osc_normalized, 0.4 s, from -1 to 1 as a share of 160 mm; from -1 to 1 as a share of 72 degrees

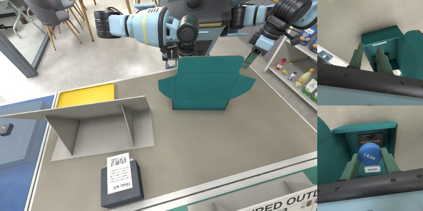R 453 -53 133, -1 0 -100, -99 -11 1, 48. L 436 200 182, -1 -26 -97, 87 -48 12, 29. Base. Camera 970 -117 587, -62 -8 -78, -4 100 -7

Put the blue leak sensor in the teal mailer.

[-0.016, 0.451, -0.022, -0.004, -0.003, -0.096, 0.30, 0.000, 0.000, 0.000, 0.000, 0.000, 0.000, 0.48, 0.000, 0.000, 0.000]
